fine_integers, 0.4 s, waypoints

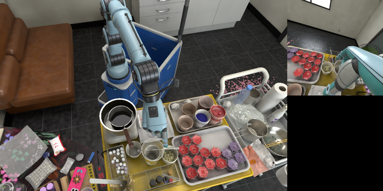R 668 602 1077, -18 22 -96, 86 51 -5, 77, tips 18 -9 148, 18 120 149, 7 52 88, -12 48 79, -25 47 71. Camera 979 690 1784, -48 -29 -83, -53 85 0
66816,60159,107683,-14291,-24920,-1437,7726,1811,-921,14752,1832,11994,14852,724,5174,8843,-1189,4764,7878,-2547,4651,7093

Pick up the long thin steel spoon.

66382,60506,107273,-12152,-27802,464,5227,1820,896,14804,1836,10244,14893,685,5159,8811,-1193,4773,7875,-2515,4651,7063
